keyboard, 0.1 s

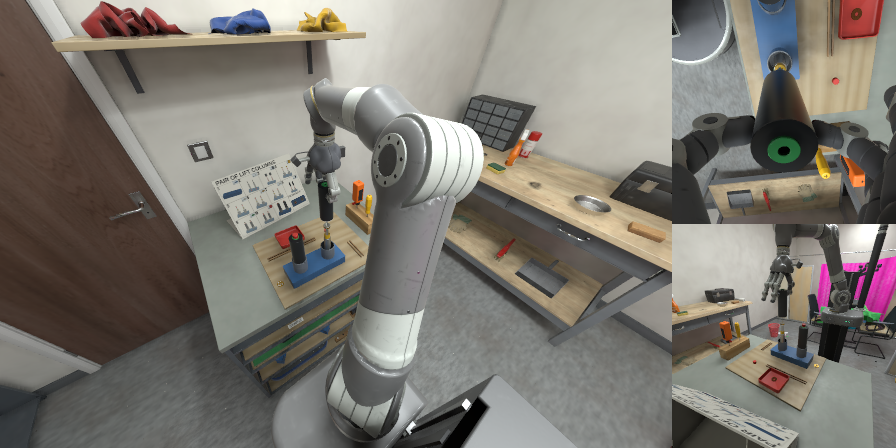R -35 434 629, -1 100 3, -41 -3 91, 42, tips 0 -35 159, 30 98 176, 0 31 161, -30 98 176. Camera 1658, 0 68 74, 100 0 0

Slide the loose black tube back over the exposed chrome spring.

> x15
